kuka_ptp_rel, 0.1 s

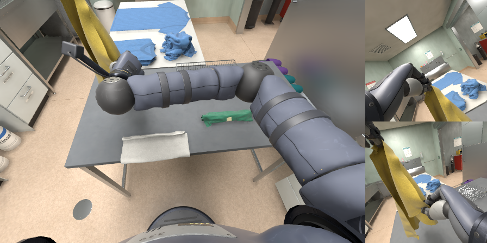R joints 82 0 -86 103 10 -98 144, 554 156 1150, 61 57 -56, 76 -60 22, 0, tips 16 42 124, 22 50 126, 5 49 126, -13 47 122, -27 49 110. L joints 76 50 -38 115 40 -70 46, 610 212 1349, 70 -18 -69, -70 5 -71, 0, tips 16 -41 126, 22 -54 127, 4 -48 125, -13 -47 122, -28 -49 110. Torso joints 739. Base. Head -6 54. Camera 123 -7 1441, 58 -6 -81, -10 -99 0

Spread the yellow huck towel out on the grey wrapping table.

R: PTP_REL {A1 1.00, A2 1.58, A3 0.06, A4 1.60, A5 0.99, A6 0.10, A7 -2.43}
L: PTP_REL {A1 -0.19, A2 0.59, A3 0.31, A4 0.17, A5 0.61, A6 -0.14, A7 -0.09}
